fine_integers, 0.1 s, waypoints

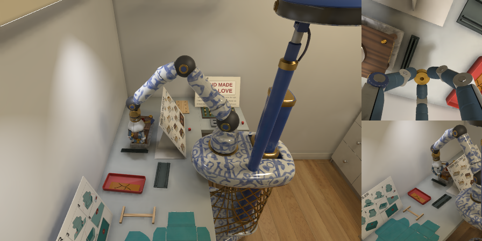R 532 -77 134, 0 0 -100, 19 98 0, 20, tips 0 -18 146, 16 9 146, -15 9 146. Base. Camera 308 827 993, -1 -78 -62, -100 1 1
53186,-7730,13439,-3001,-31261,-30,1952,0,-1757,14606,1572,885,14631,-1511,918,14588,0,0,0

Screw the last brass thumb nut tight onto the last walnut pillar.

52188,-11012,13507,3444,-31213,-16,531,0,-1001,14296,715,435,14187,-676,419,14192,2,-13,-4
